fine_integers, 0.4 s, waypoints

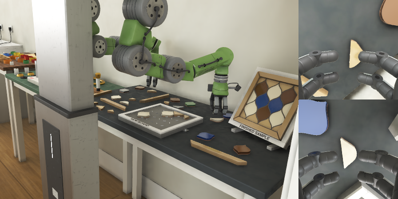R 506 -235 37, 0 0 -100, -70 -72 0, 28, tips 18 -22 131, 18 22 131, -18 22 131, -18 -22 131. L 600 300 40, -1 0 -100, 77 64 -1, 27, tips 19 21 130, 18 -22 131, -18 -21 131, -18 22 131. Base. Camera -559 -920 463, 65 70 -29, 74 -68 3
50609,-23460,3729,-29090,11817,-37,2775,1847,-2191,13083,1842,2184,13085,-1842,2163,13086,-1842,-2200,13128,59956,30006,3968,-13281,-28390,121,2686,1869,2126,13042,1842,-2159,13067,-1842,-2143,13073,-1842,2160,13066,0,0,0

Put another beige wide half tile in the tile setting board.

50543,-23531,3751,-29082,11815,-34,2751,1847,-2233,13080,1842,2166,13069,-1842,2173,13078,-1842,-2210,13121,60877,30657,3662,-13800,-28207,48,2808,1871,2211,13074,1842,-2146,13071,-1842,-2115,13062,-1842,2170,13054,33,-17,-3
